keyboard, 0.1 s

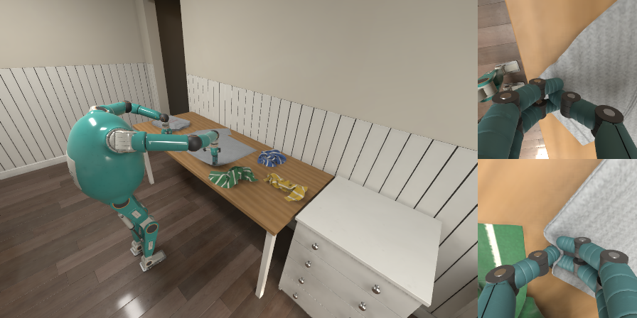R -144 827 1268, 1 100 0, 0 0 100, 0, tips 0 -6 142, 12 7 144, -12 6 144. L -574 825 1550, 1 100 0, 83 -1 55, 0, tips 0 -1 140, 12 -2 143, -12 0 142. Base. Camera 1666, 2 52 85, 100 -5 0

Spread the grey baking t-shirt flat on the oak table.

-
